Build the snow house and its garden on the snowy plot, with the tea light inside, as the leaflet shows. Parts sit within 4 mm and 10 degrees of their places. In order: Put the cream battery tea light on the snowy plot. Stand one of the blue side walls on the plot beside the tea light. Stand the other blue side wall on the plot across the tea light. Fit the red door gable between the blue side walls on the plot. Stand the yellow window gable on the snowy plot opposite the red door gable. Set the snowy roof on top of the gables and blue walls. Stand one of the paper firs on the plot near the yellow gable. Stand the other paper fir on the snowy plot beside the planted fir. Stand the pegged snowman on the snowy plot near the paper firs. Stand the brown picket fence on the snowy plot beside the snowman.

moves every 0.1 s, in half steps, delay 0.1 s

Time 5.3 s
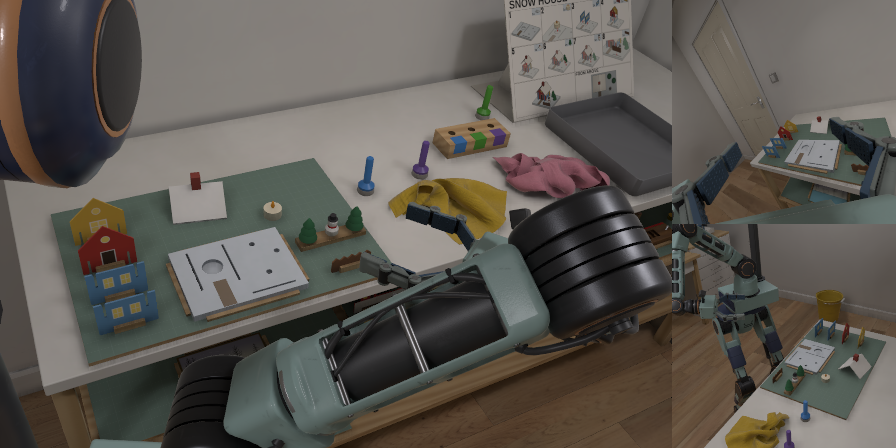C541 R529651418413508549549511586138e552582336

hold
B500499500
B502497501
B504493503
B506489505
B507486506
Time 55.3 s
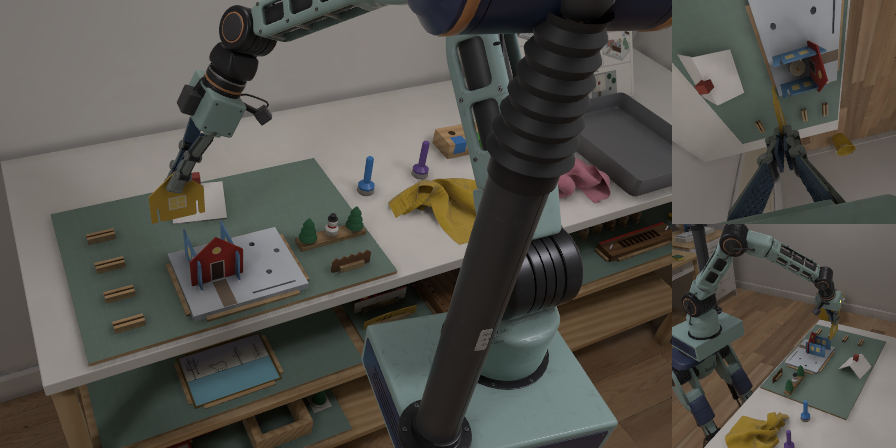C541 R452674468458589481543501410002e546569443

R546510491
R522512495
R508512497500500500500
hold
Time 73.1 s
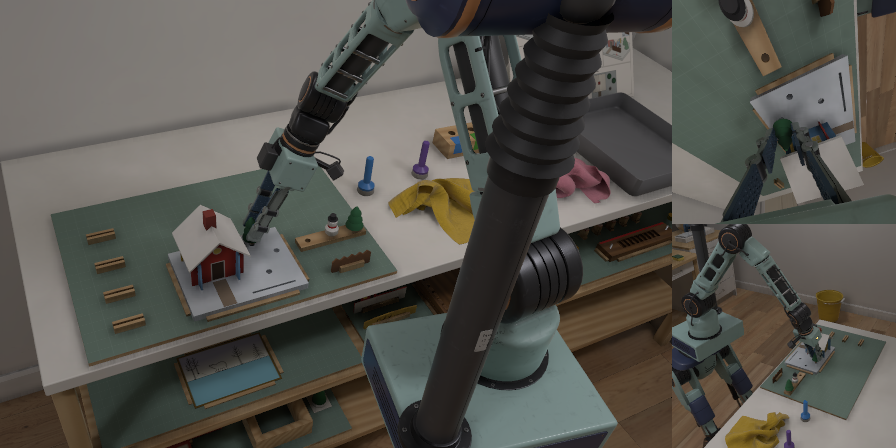C541 R477703477461592490527501404028e541571442

R500506500
R500506500
R500506500
hold
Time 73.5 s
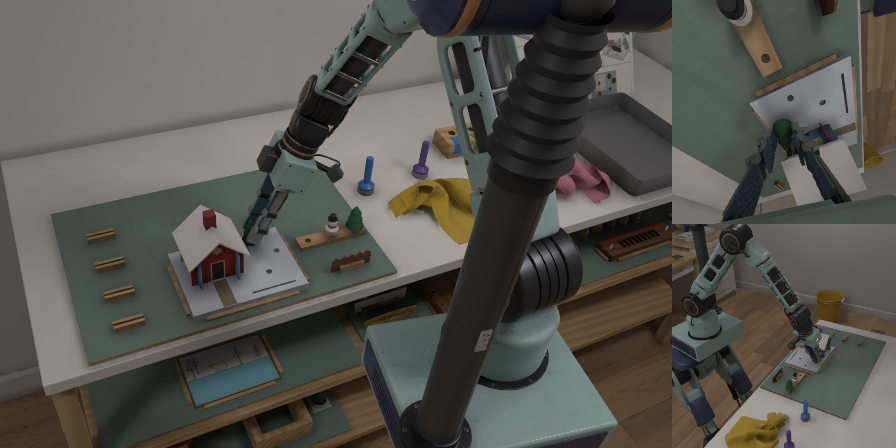C541 R477704477461592490527501404028e541572443

hold
hold
R500504500
R500508500500500500513
hold
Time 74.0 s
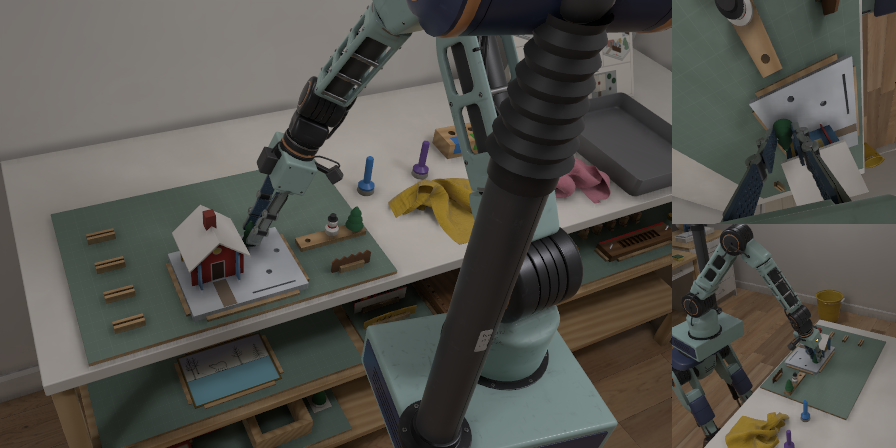C541 R477705477461592490527501404028e540572444

R500502500
hold
R502496501
R508480502
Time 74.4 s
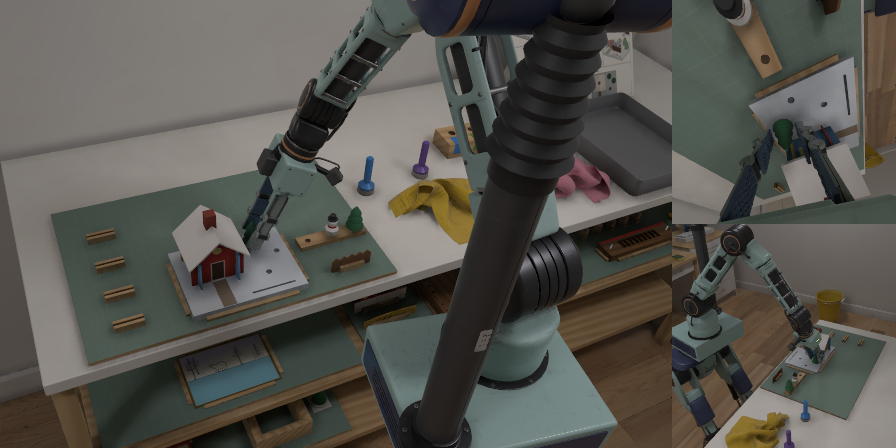C541 R477705477461592490527501404041e540572444

R516462503
R523450507
R531446509500502500503
R551454514500506500500
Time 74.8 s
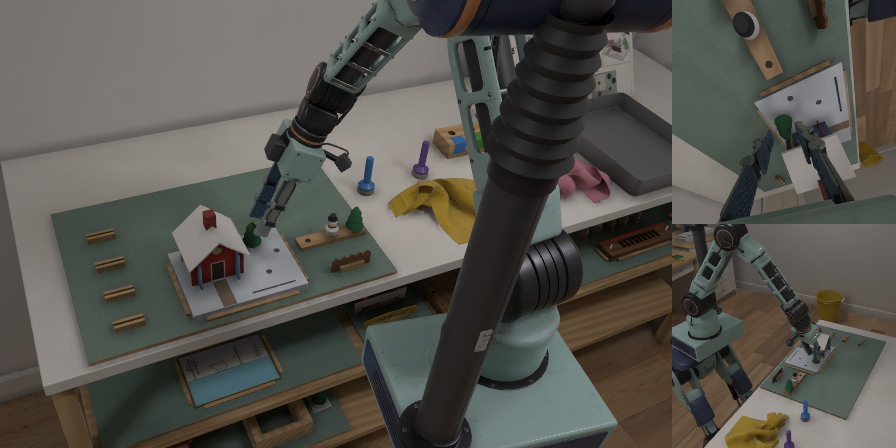C541 R482695478461592490526501404043e545567438

R574464518500510500500
R587474522498516499500
R592482525498520499500
R592490525500520500500
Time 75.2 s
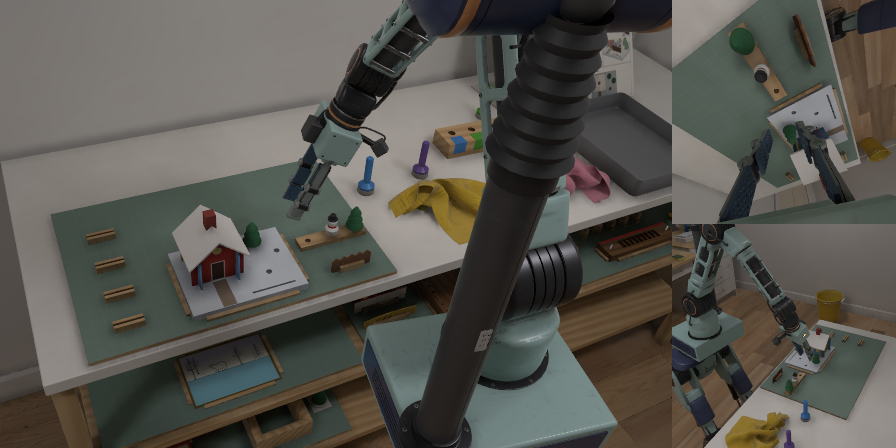C541 R503689484460592496513501401044e554562432

R595494524500520500500
R593498523498518499500
R591502524498518499500e521496499
R583510525501518498500
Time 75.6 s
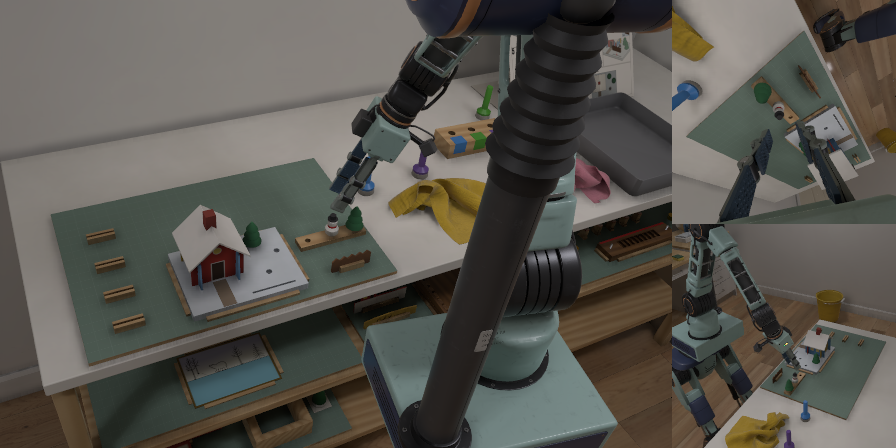C541 R521688489459591500501501400044e561560431

R572516521501514498500
R548520516501510498500
R522518509
R505510503
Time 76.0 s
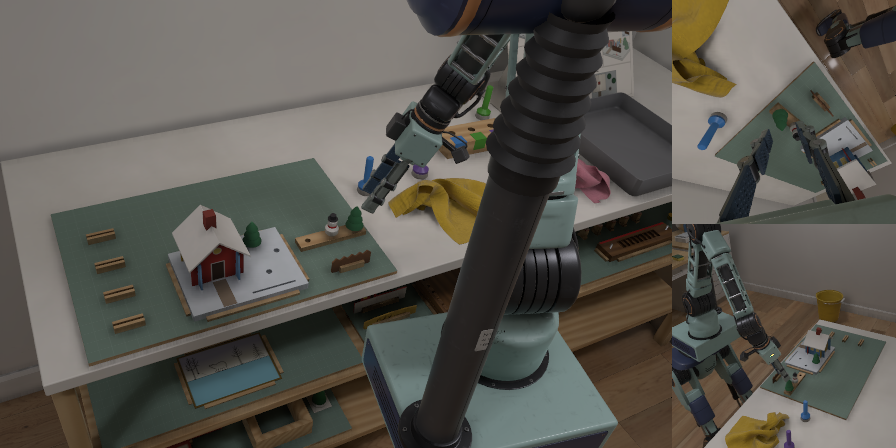C541 R532692493460592504493501400044e564561433

R502504501498500499500
hold
hold
R498500499
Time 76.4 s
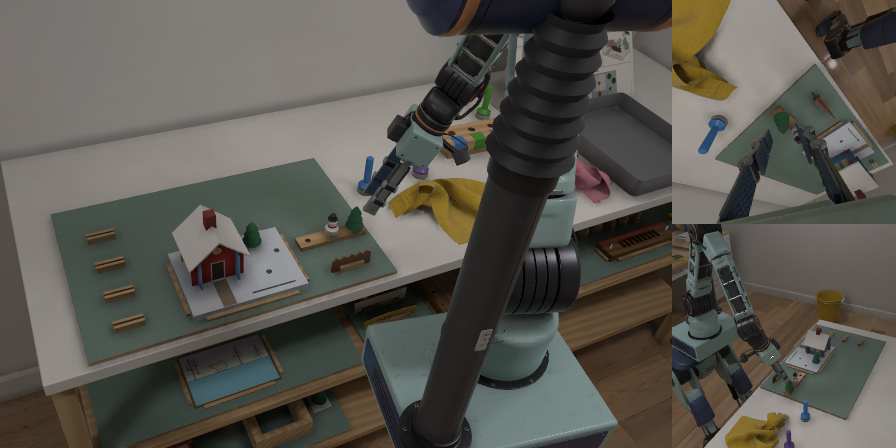C541 R532693493460592503493501400044e564561434

hold
hold
R498500499
hold
hold
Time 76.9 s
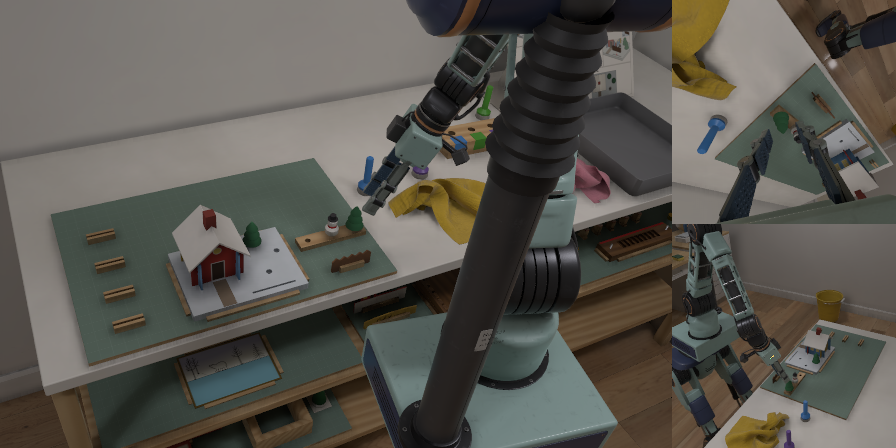C541 R532693493460592503493501400044e564561434

hold
R493520505
R484538510
R480548510
R480546504
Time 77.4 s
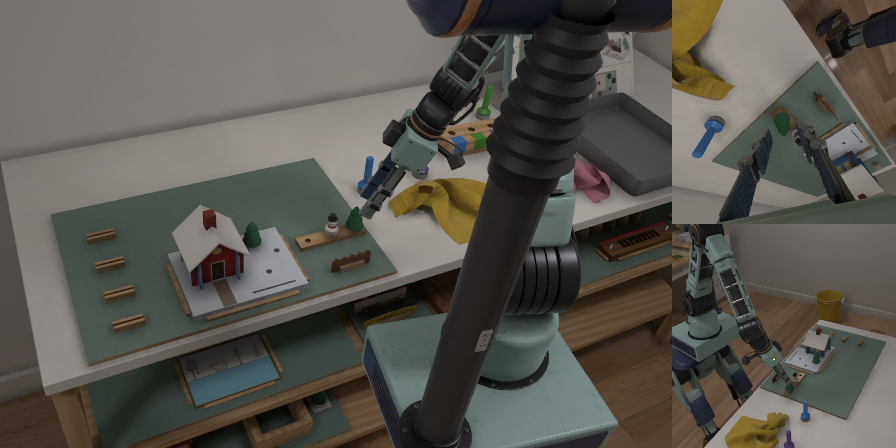C541 R529700494460592503493500400044e563565440

R484538501
R488530501
R493516501
hold
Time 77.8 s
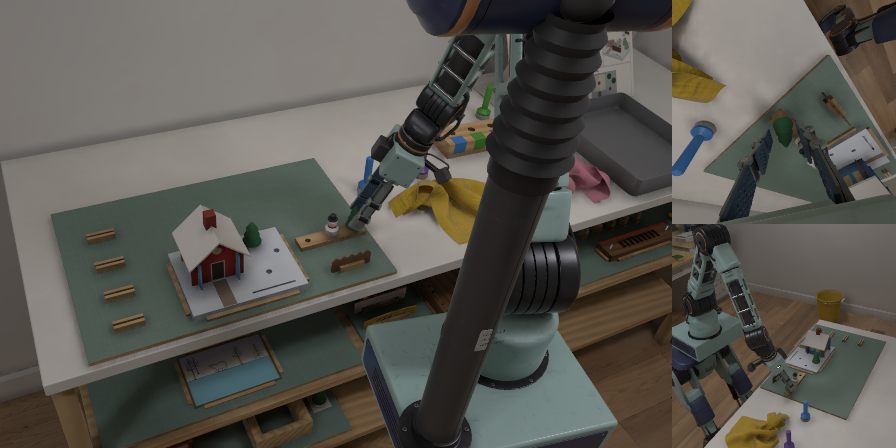C541 R526706494460592503493500400044e563568446

hold
R501500498500500500481
hold
R500500500
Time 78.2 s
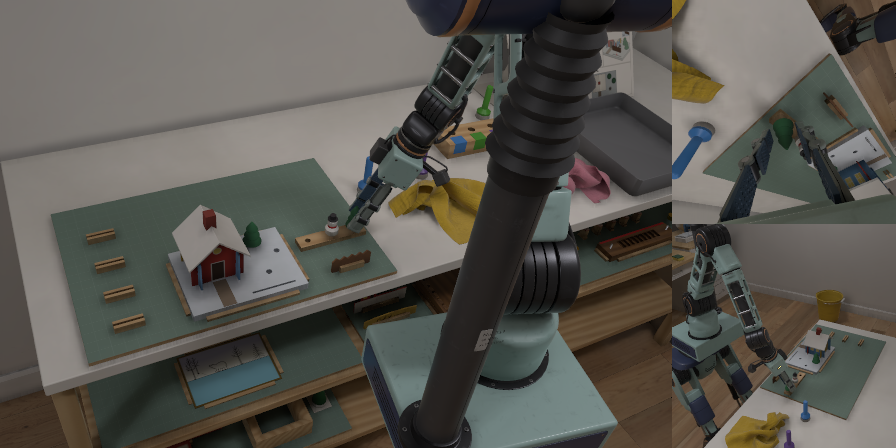C541 R526706494460592503493501400028e563568446

hold
hold
hold
R500482500
R498464499
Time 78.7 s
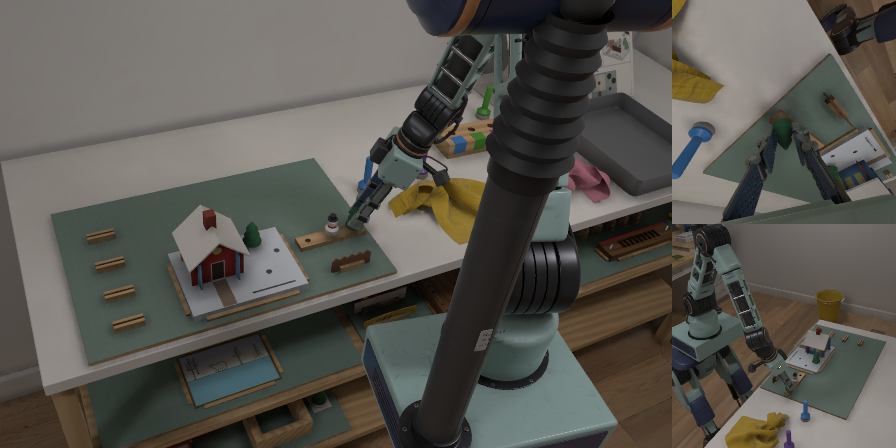C541 R526706494460592503493500400028e563567445

R494442495
R485430490
R461430479
R440442469500500500500
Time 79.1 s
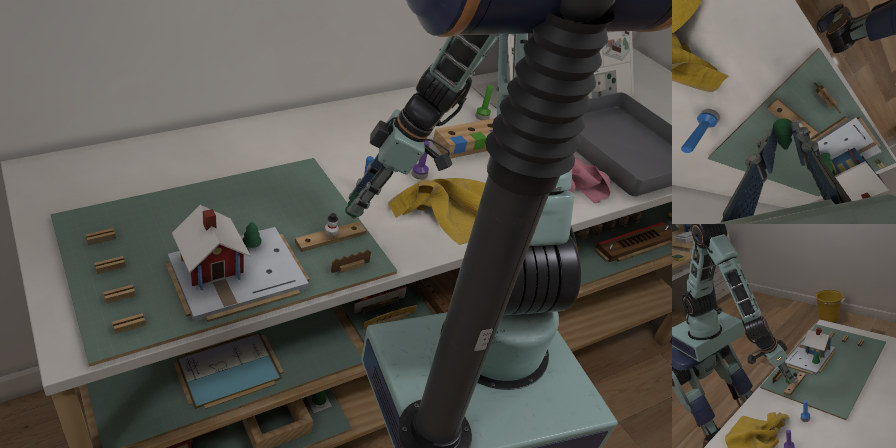C541 R524693493460592504492501400028e561561433

R423470461
R416498457
R414520456
R418532458
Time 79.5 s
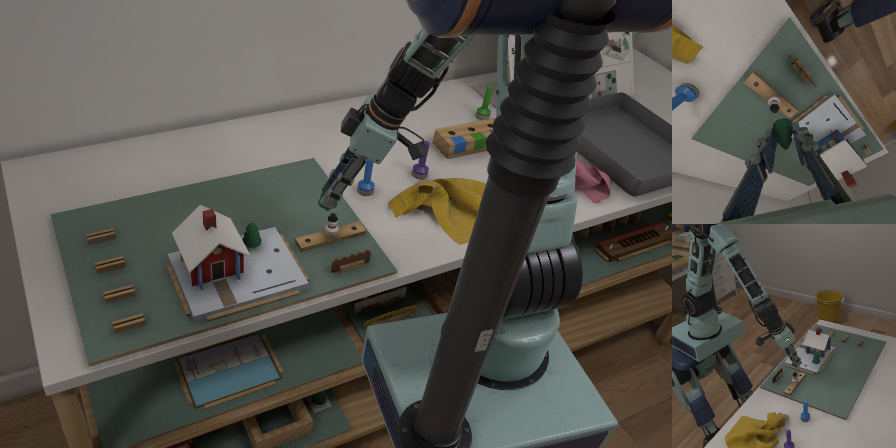C541 R505689483460592504493501400028e556559427

R427540462e463514517
R438544468
R458538477
R476528486
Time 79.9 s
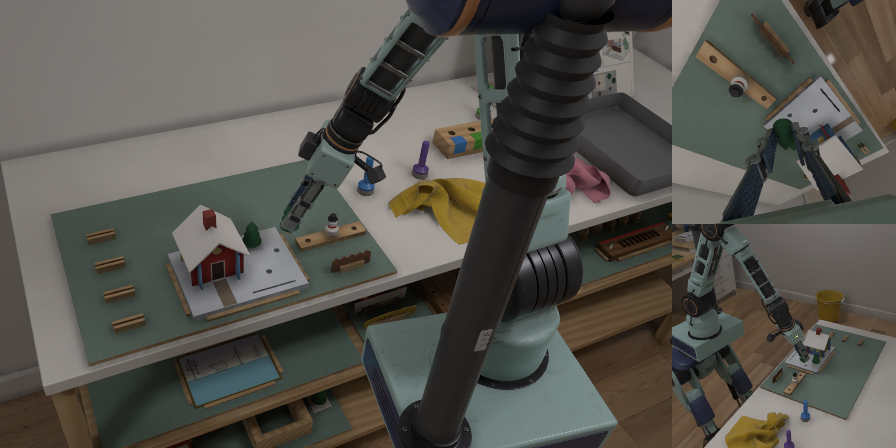C541 R491698475460592503493501400028e549562432

R490518493
R496510498
hold
R500502500
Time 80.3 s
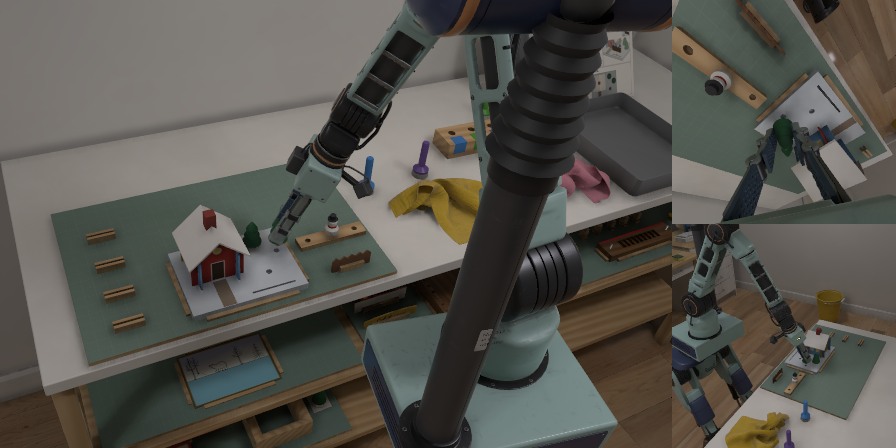C541 R489700475460592503493500400028e548563434

hold
hold
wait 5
R499504497
R498510495
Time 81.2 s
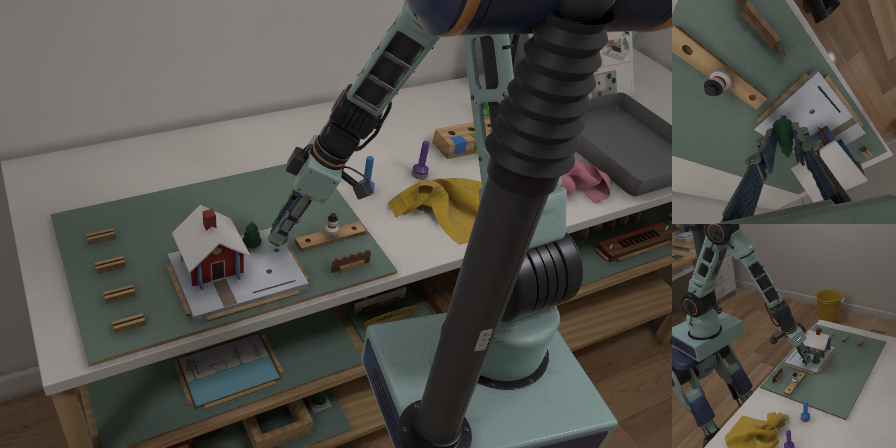C541 R489701474460592503493501400028e548564434

R497510496
R500508500
R499506502
R500508500
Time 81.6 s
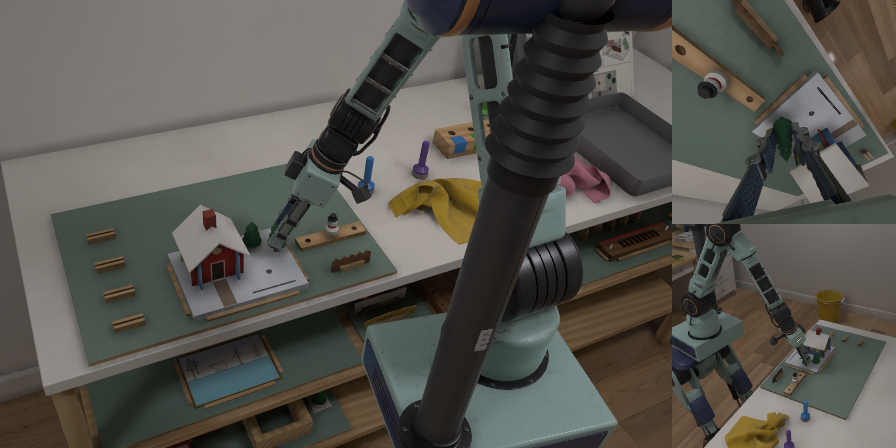C541 R489703474460592503493500400028e548565436

R500508500
R500508500
R500504500
hold
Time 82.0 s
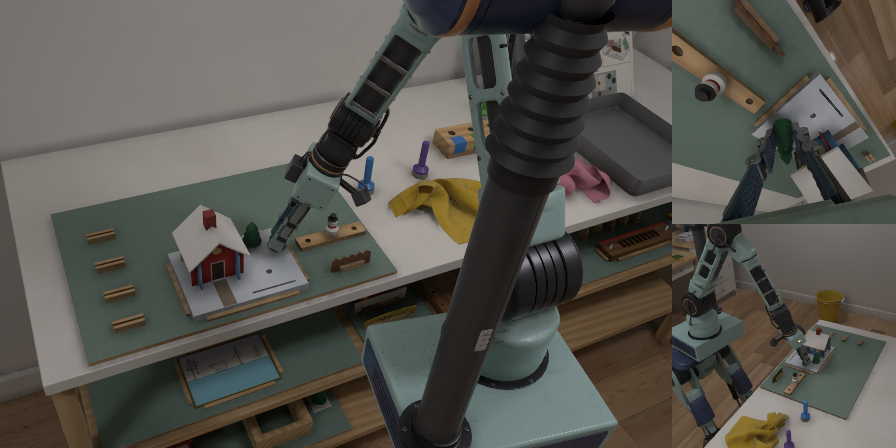C541 R489704474460592503493500400028e548565438

hold
R500504500
R500508500500500500513
hold
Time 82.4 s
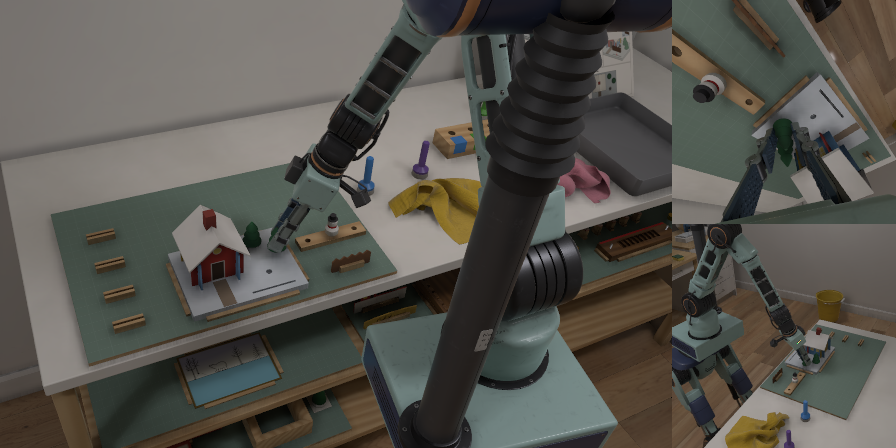C541 R489705474460592503493500400033e548566438

hold
hold
R500498500
R507482499
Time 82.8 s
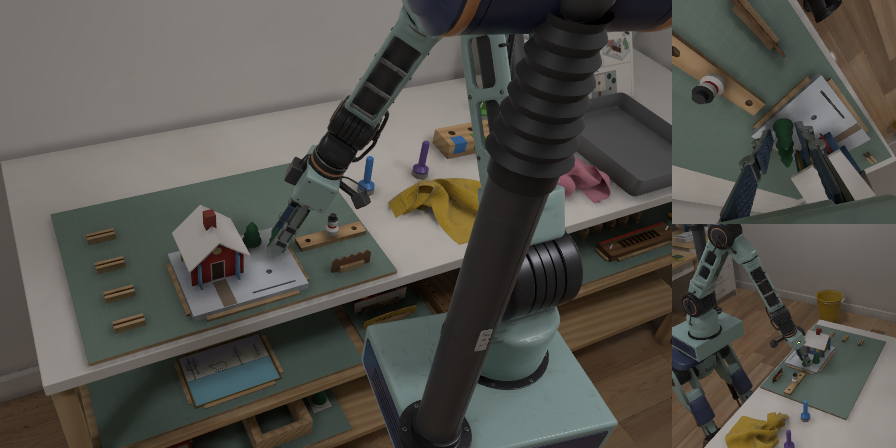C541 R489705474460592503493500400041e548566438

R516464499
R523450498
R529448501500500500497
R547456514
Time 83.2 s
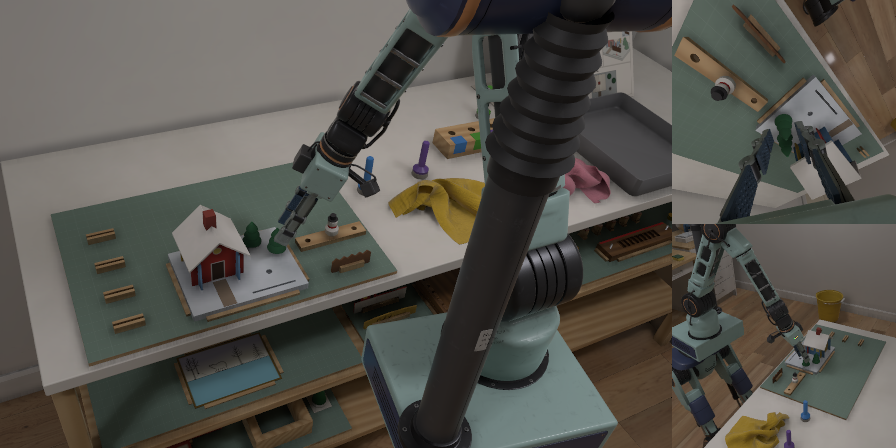C541 R494696474460591504493501400040e552560429

R567470528
R577484539
R579492543499500497500
R573502542
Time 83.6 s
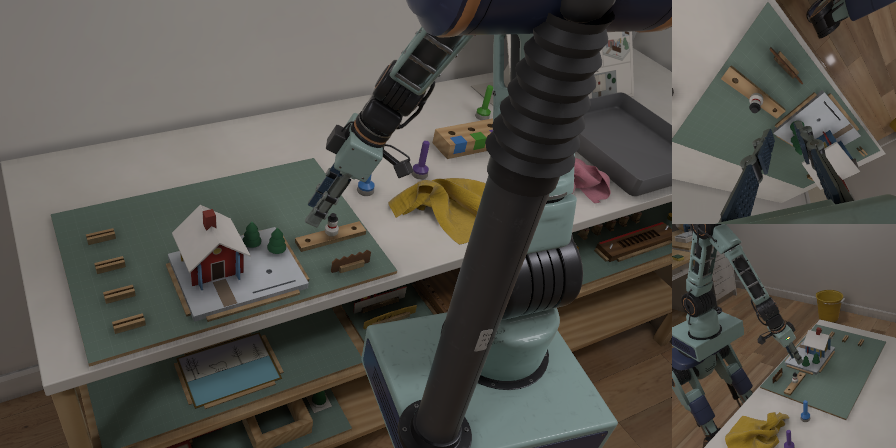C541 R510691481460592504493501400038e558559427

R564510538
R541516526
R516516512
R504510506e492504507
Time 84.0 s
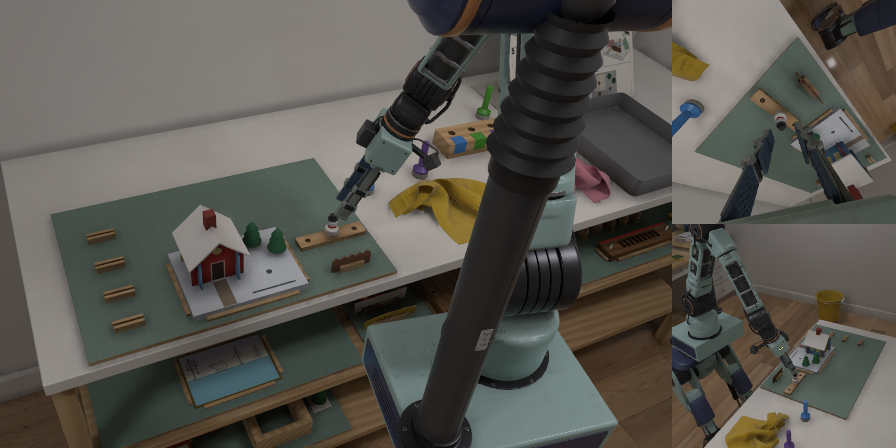C541 R519694488461592503493500400038e561561432

hold
hold
hold
R493516501
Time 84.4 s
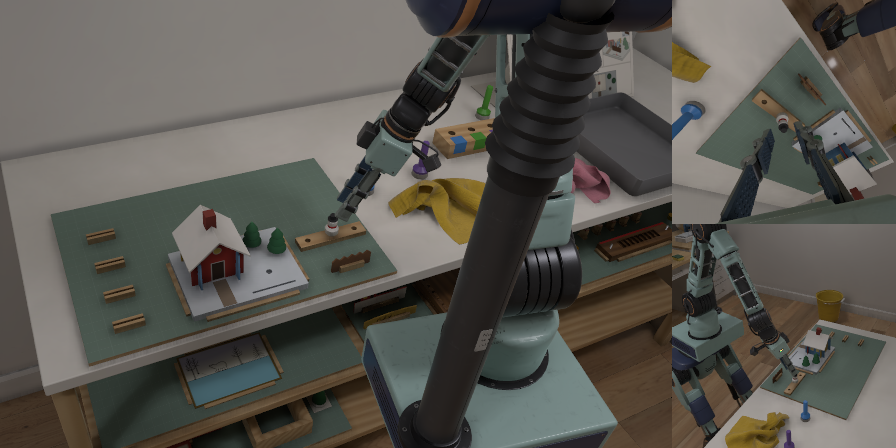C541 R519694488461592504493501400038e560561433

R487532505
R484540506
R483538503
R487528500
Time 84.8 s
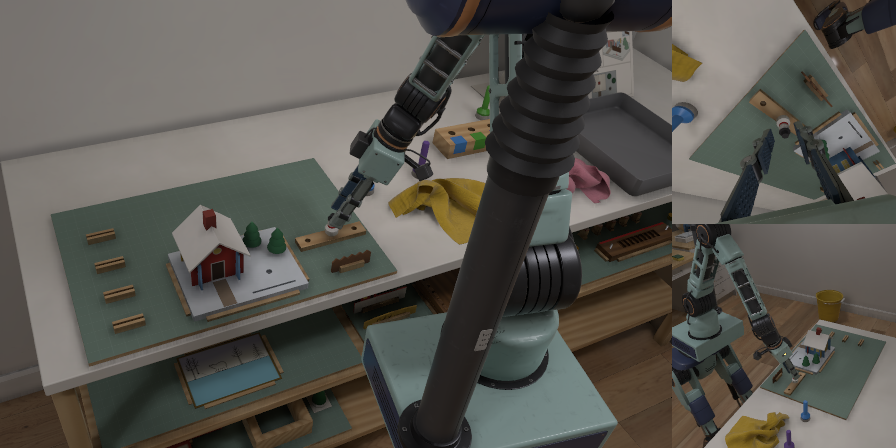C541 R516702489461592503493500400038e558565440

R491520500
hold
hold
R500500500
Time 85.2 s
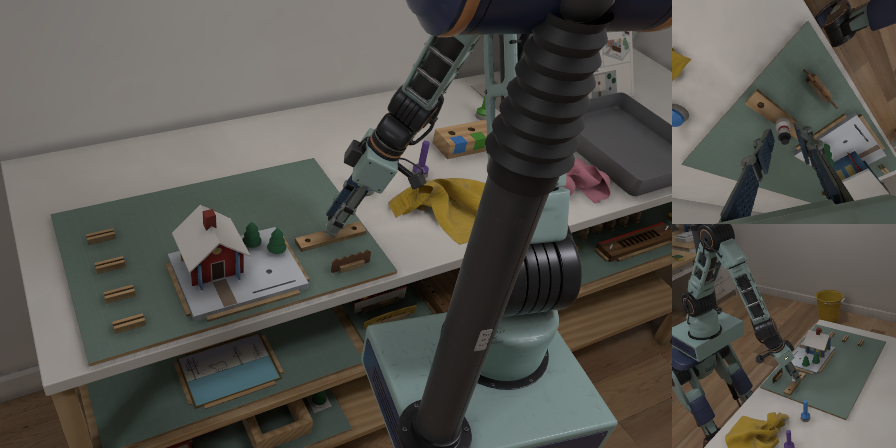C541 R515704489461592503493501400038e558566442

R500500500500500500476
hold
hold
hold
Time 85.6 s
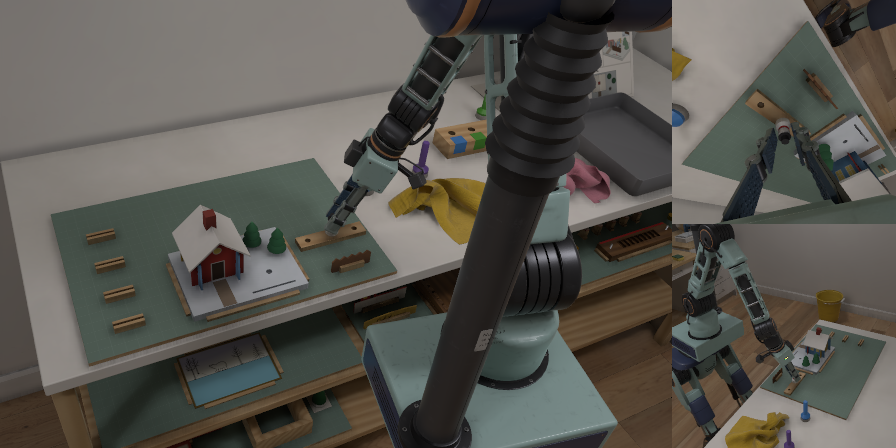C541 R515704489461592504493501400019e558566442

hold
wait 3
R498484499
R494468495
R478458476
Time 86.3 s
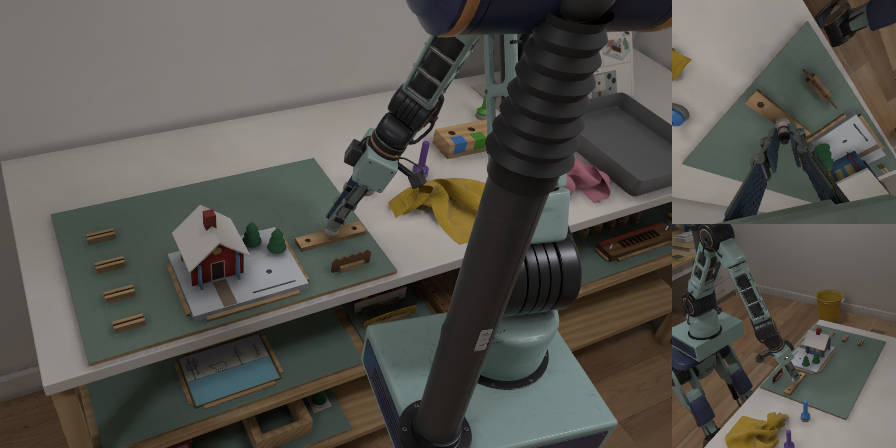C541 R514701488461592504493501400019e557564439

R460460458
R445466444
R436472435
R432482434500500500500
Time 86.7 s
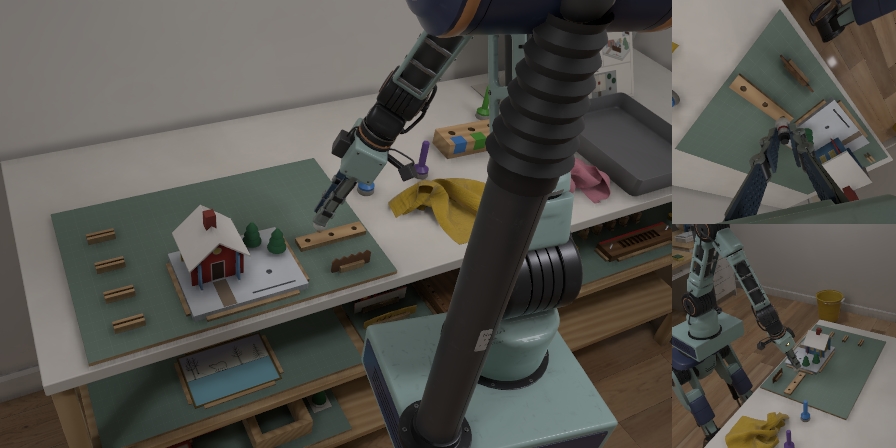C541 R503693477461592504493501400019e555559427

R432492434
R437508438
R444518446
R463526462
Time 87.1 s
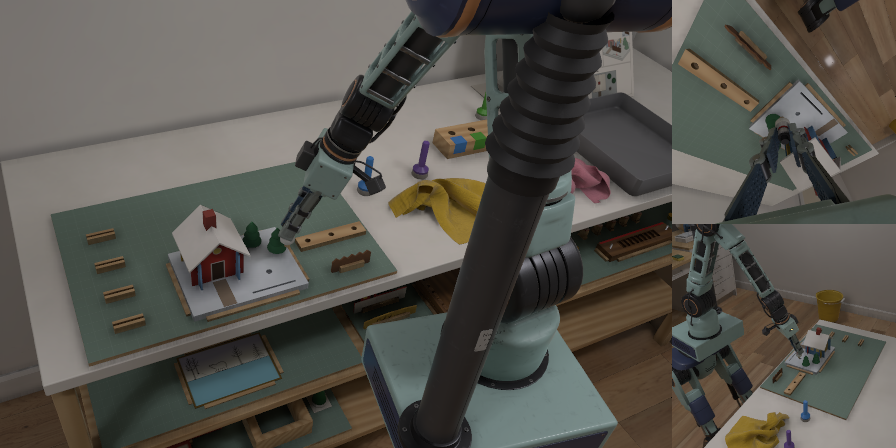C541 R491694464461592504492501400019e551558423

R480526481
R492522494
R498514499
hold
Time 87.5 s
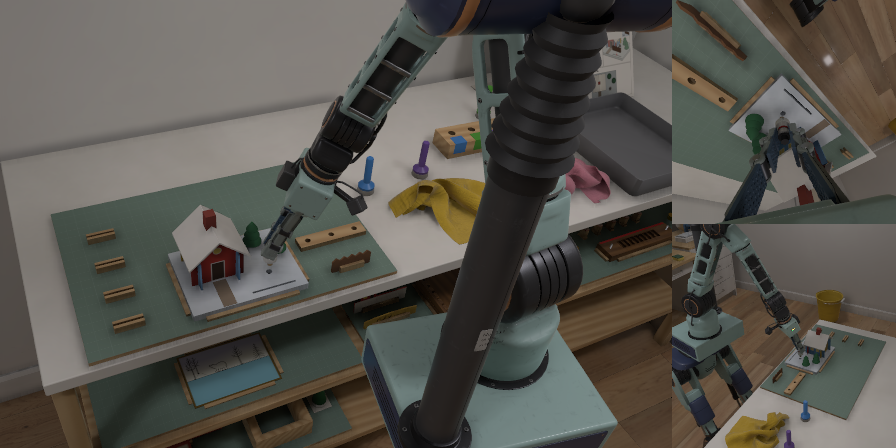C541 R487699460461592503492501400019e549560427

hold
hold
R501504498
R499508497
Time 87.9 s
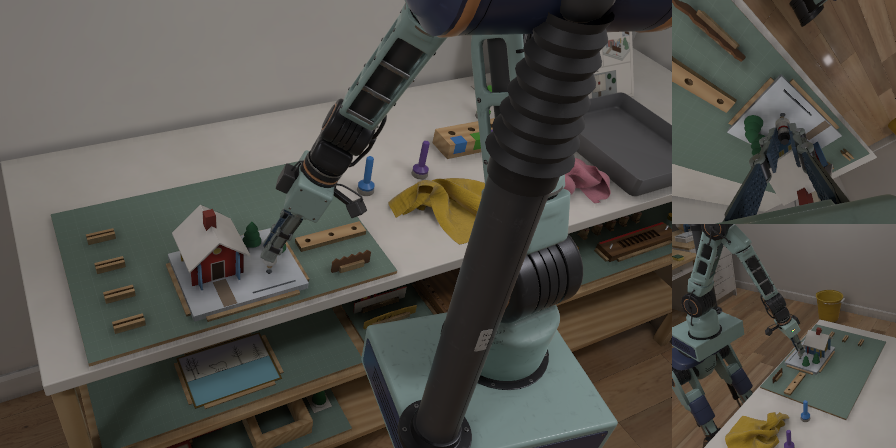C541 R487700460461592504492501400019e549560427

R499510497
R501508498
R500506500
R500506500
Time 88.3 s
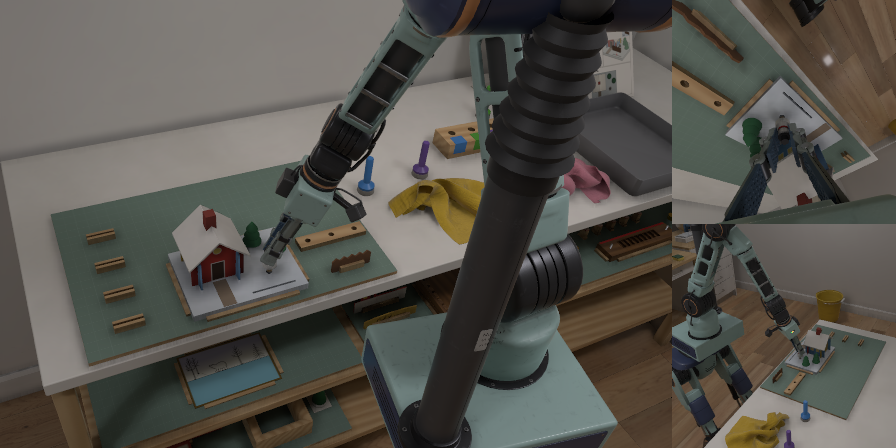C541 R487701460461592503493501400019e549561429

R500508500
R500508500
hold
Re494500495
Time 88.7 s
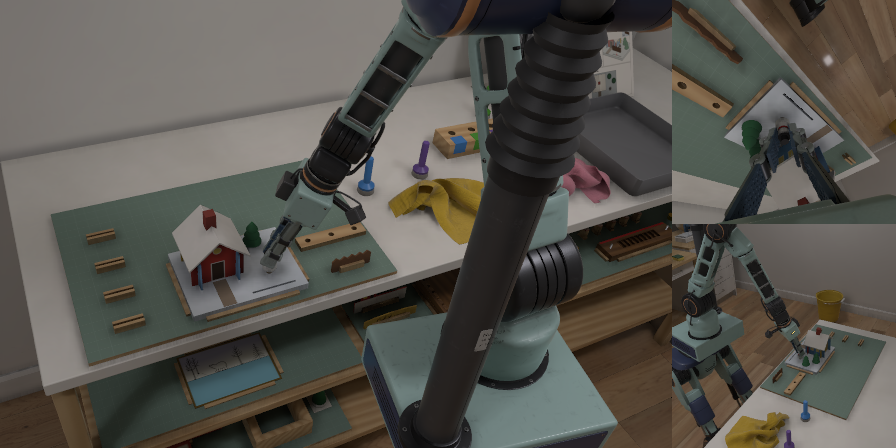C541 R487703460461592504493501400019e549562431

hold
hold
R500504500
R500508500500500500513
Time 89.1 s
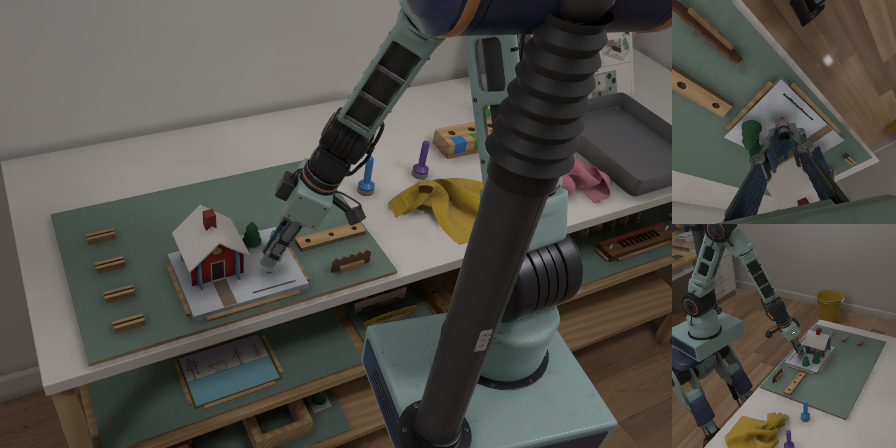C541 R486703460461592504492501400019e548562431

hold
hold
hold
R502498501
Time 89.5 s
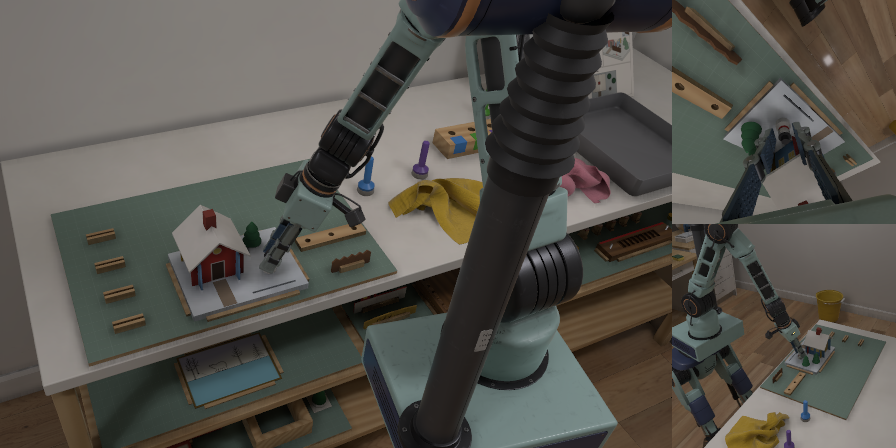C541 R486704460461592504492501400032e548563432

R509482500
R519464498500498500486
R533456500500496500500
R547460509500492500500
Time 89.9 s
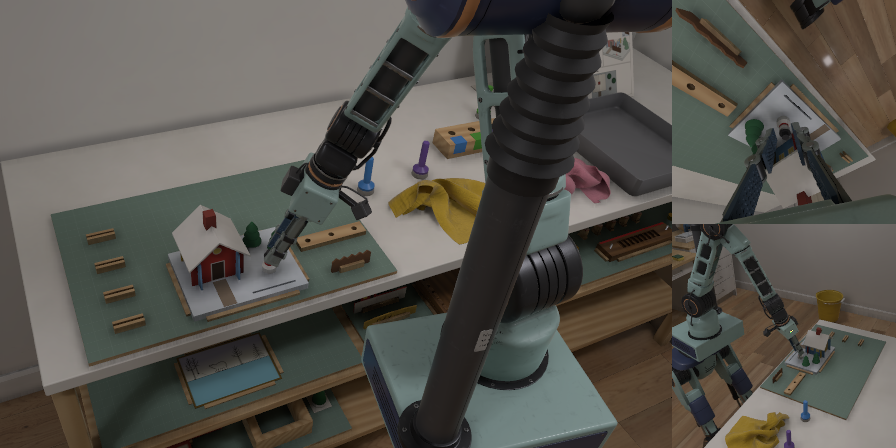C541 R491697460461592503494501400019e551559424

R565474518500480500500
R578486522501472498500
R586492528499468497500
R584498528498466499500
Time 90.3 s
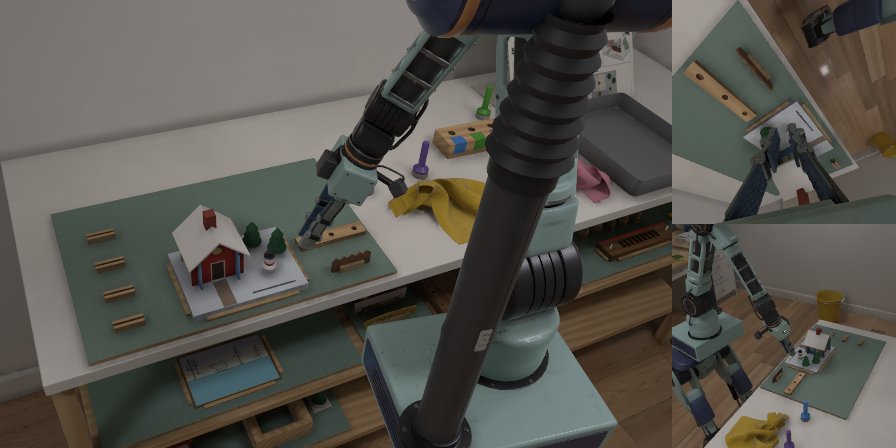C541 R507693465461592497513502401018e558557422

R584504528500466500500
R582508529501468498500
R576514526501470498500
R563518522501474498500
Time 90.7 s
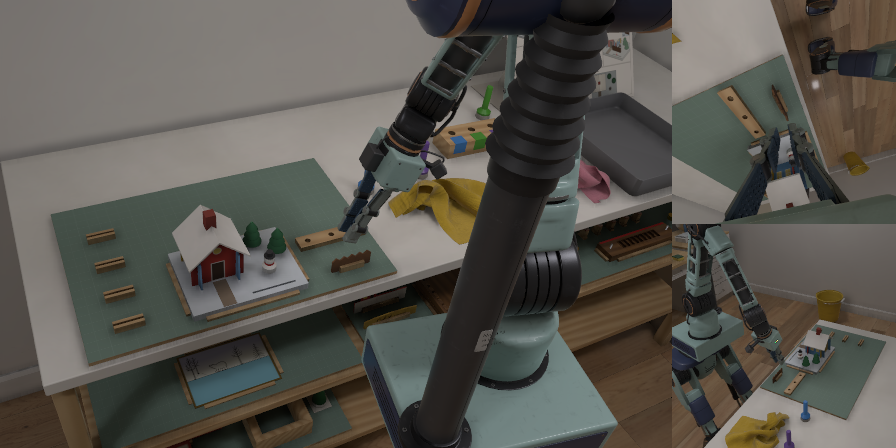C541 R525694471464592487536502407018e563559429

R540520513501484498500
R518518504499494497500
R505512503
R500504500500500500500
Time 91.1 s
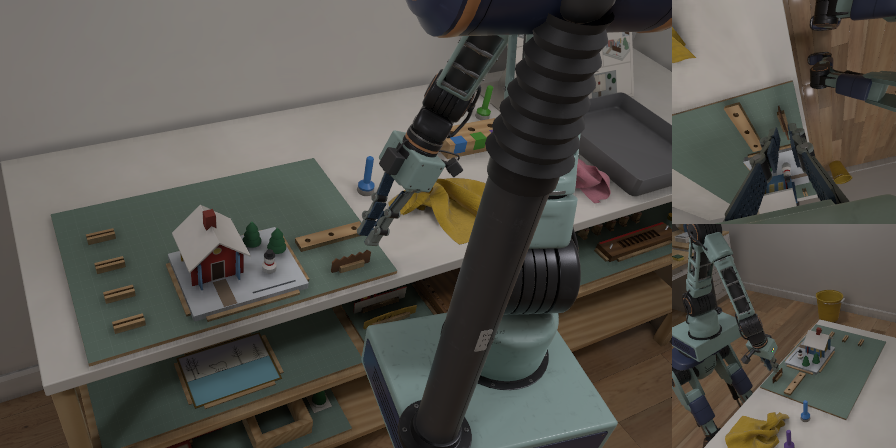C541 R531698473466593484543501410018e564561435

hold
R500500500
R497504501
R492526498e488510521
